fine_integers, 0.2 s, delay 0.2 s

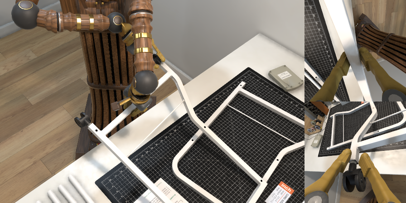R 363 241 1007, 30 75 -59, 49 -65 -59, 18. L 557 156 963, -27 -25 -93, -55 -75 36, 17. Camera 1299 251 1878, -65 -2 -76, -5 100 1
36296,24149,100730,-22288,-4357,-6242,1807,55672,15590,96342,26516,-8928,-2515,1746

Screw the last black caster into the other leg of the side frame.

35541,24255,99996,-22356,-5111,-6604,1807,55550,15563,96467,26502,-8890,-2561,22
